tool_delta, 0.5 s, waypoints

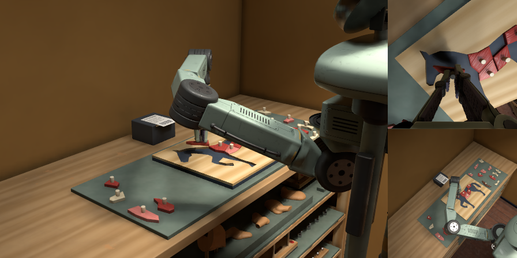R 19 528 1386, 1 100 0, 96 0 29, 8. Base. Camera 617, 0 34 94, 100 0 0

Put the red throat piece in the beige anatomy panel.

R500499504500500503492 B500500500
